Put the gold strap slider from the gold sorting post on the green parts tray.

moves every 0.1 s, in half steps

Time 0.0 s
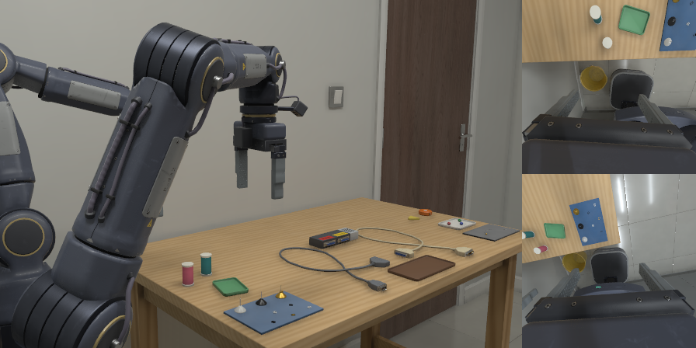C510 R502548488500600500555500416110e478492414 L438569540500600500555500416110e371490506

R498498499500500500460 L498498499
R502506507500494500460
R506518521500486500460
R511532536500476500500 L500500497
R513544549500468500500
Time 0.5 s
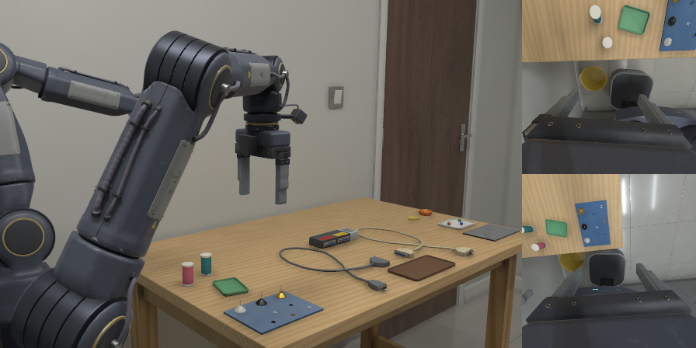C510 R504552493500600500563500423099e480494419 L438569540500600500555500416110e371490506

R514552560501464498460
R516558567501464498460
R519564567500464500460
R519566567502464501464
R517568565503462500500
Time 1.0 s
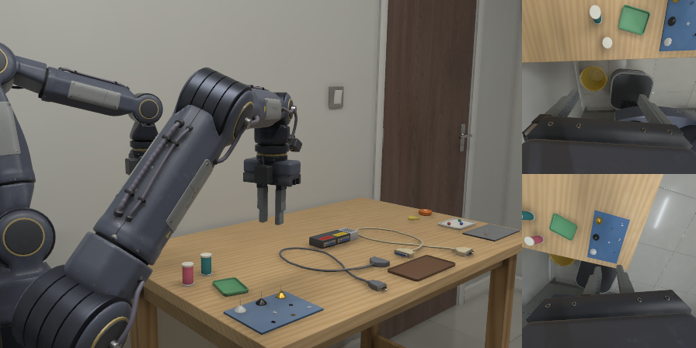C510 R509570513499600499588500452021e487505436 L439569540500600500555500416110e371490506

R516570561501462498500
R515572558501464498500
R514572554503464500500
R515578550501464498500
R513580546501464498500
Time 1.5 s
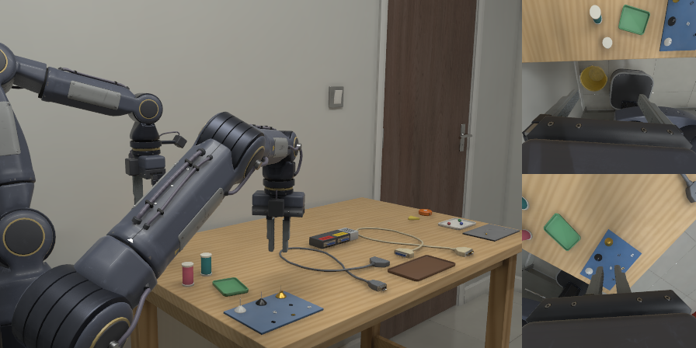C510 R513591529500600499599500485020e491522453 L438569540500600500555500416110e371490505

R510580538500464500500
R507572525500464500500
R505560515503466500500
R502544507503474500500
R500530503501484498500
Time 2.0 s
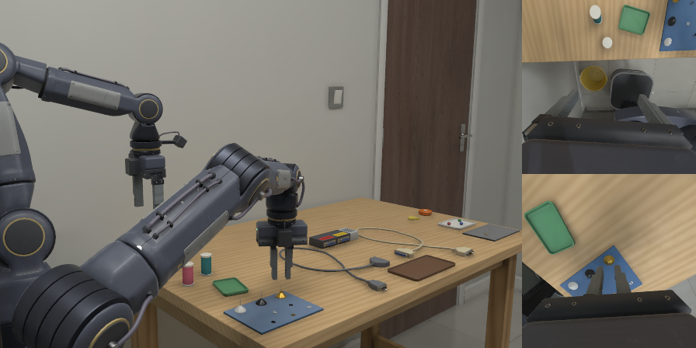C510 R515609535500600500599500515020e493535461 L438569540500600500555500416110e371490505

R500516500
R500508497
R501504496500500500500
hold
hold
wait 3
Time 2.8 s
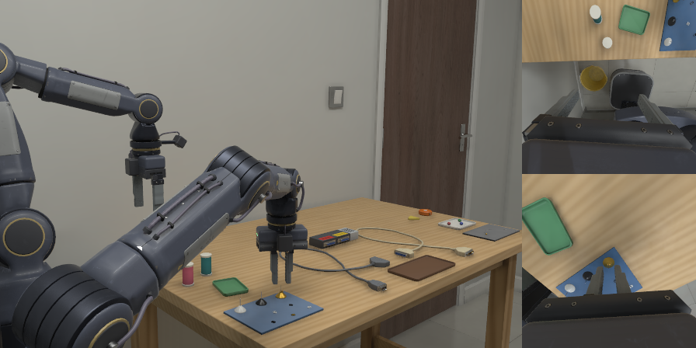C510 R515611535500600500599500517020e493537461 L438569540500600500555500416110e371490505

R498496496
hold
hold
R498500496
R498508499
R499518502
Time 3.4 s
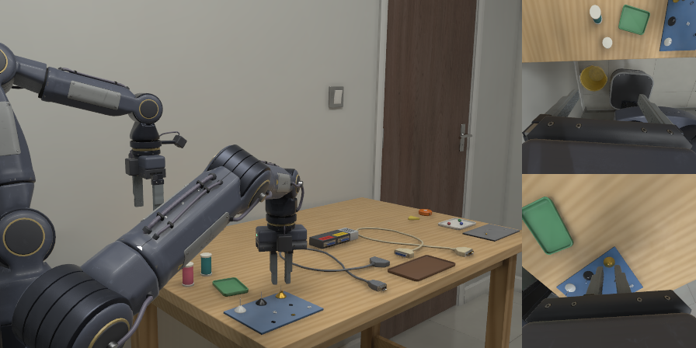C510 R515611535500600500599500517020e493536461 L438569540500600500555500416110e371490505

R499524502
R500522500
R498516499
R498510499
R498504499
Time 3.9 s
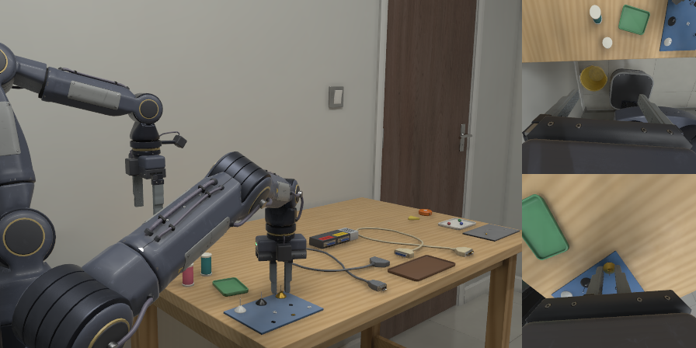C510 R515617535500600500599500517020e493539462 L438569540500600500555500416110e371490505

R500500497
R500498497502500501487
hold
hold
hold
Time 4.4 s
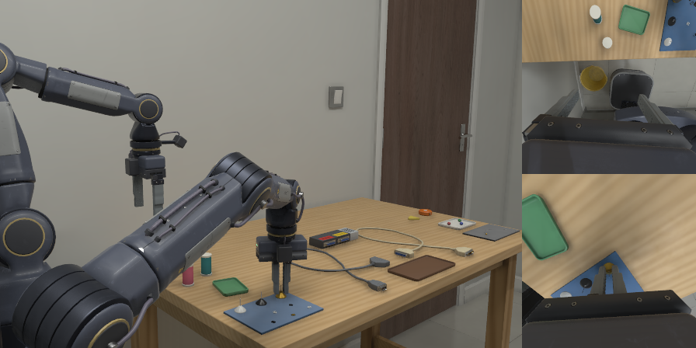C510 R515617535500600500599500516009e494539462 L438569540500600500555500416110e371490505

hold
hold
R497500497500500500497
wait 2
R497496497
R497492497
R500484497
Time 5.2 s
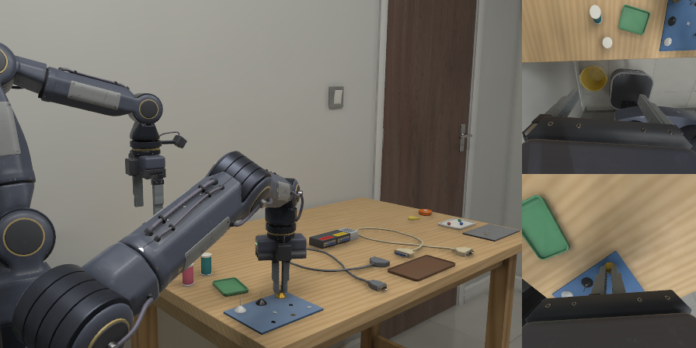C510 R514616535500600500599500517009e493539462 L438569540500600500555500416110e371490505

R500476497
R500472497
R500472497
R500480497
hold
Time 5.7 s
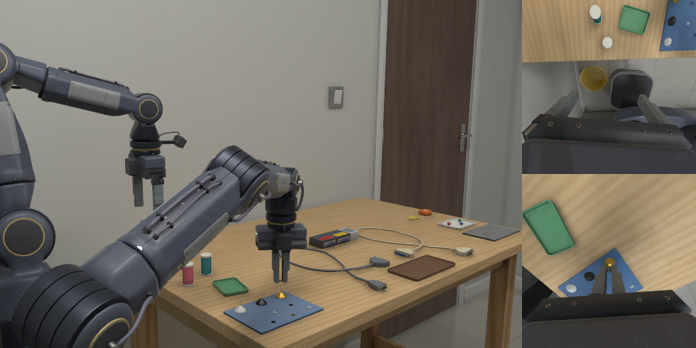C510 R515610535500600500599500517009e493536461 L438569540500600500555500416110e371490505

hold
hold
R486496504
R471492512
R453488520
R441488525
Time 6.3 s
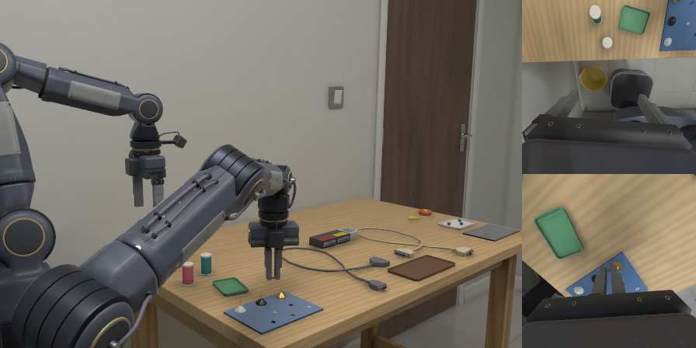C510 R509609538500600500599500517009e490536463 L438569540500600500555500416110e371490505

R434494530
R431500530
R430510532
R434520530
R446532522
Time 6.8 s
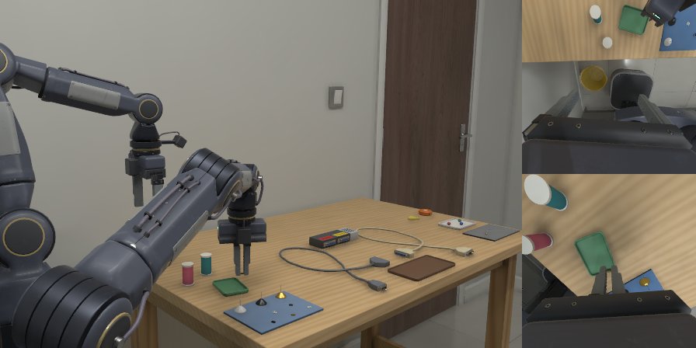C510 R490611547500600500599500516009e479539471 L438569540500600500555500416110e371490505

R463536515
R479534509501500498500
R489526504 L500498497
R496518499
R498510499500500500500
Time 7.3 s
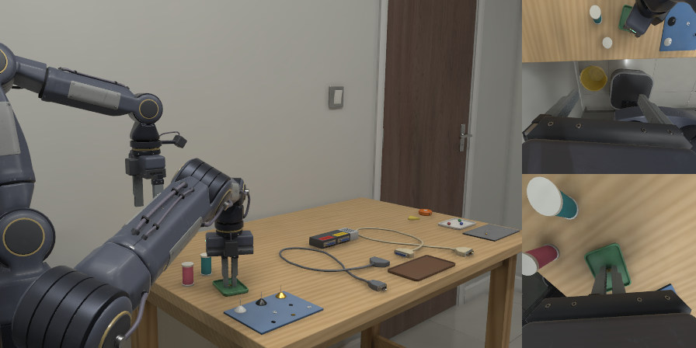C510 R484619550500600500599500517009e476544474 L438569540500600500555500416110e371490505

R500502497
hold
hold
hold
R500498497500500500512
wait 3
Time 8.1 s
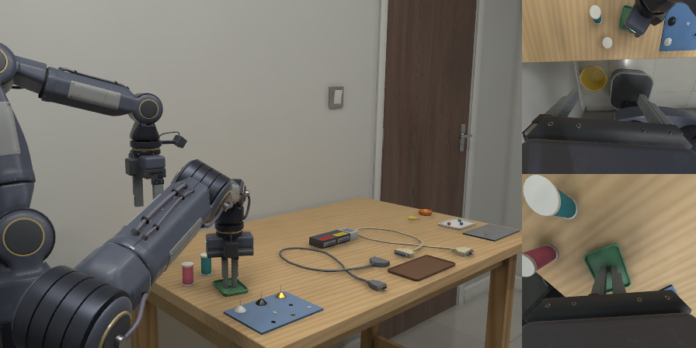C510 R484620550500600500599500517017e476544474 L438569540500600500555500416110e371490506

hold
hold
R500496497
R500488497
R498476496500500500520
R500456494
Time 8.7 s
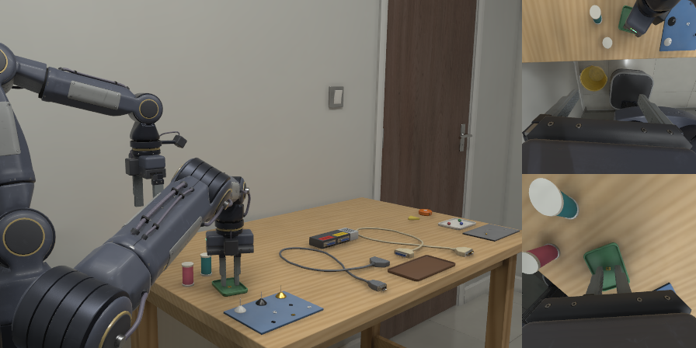C510 R484617550500600500599500517021e476543473 L439569540500600500555500416110e371490506

R502442489
R503438481
R504440477e514464478
R504456480
R505472485
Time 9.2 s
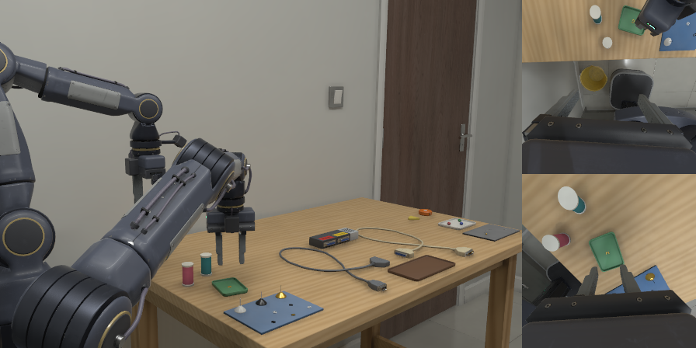C510 R485602546500600500599500517041e478534469 L439569540500600500555500416110e371490506

R501484490
hold
hold
hold
hold
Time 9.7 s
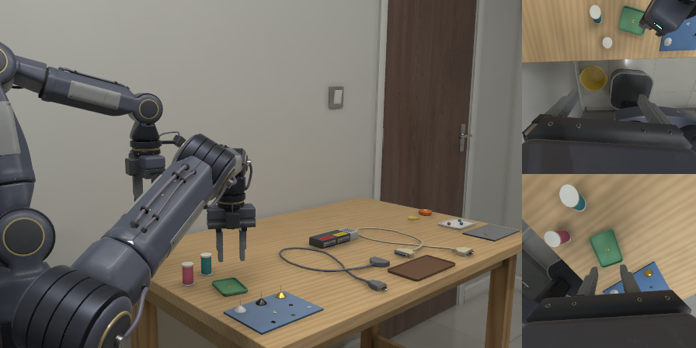C510 R486601545500600500599500517041e478532468 L438569540500600500555500416110e371490506

hold
hold
hold
hold
hold
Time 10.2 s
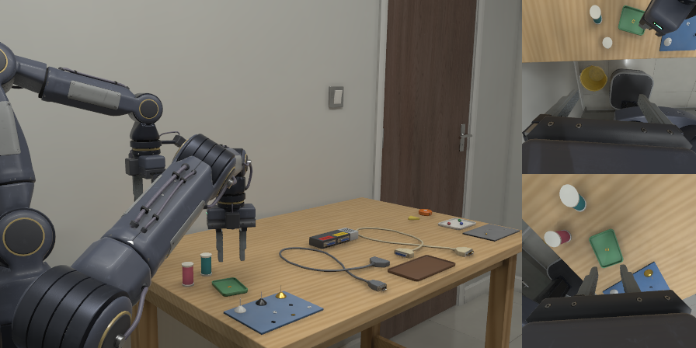C510 R486601545500600500599500517041e478532468 L438569540500600500555500416110e371490506

done
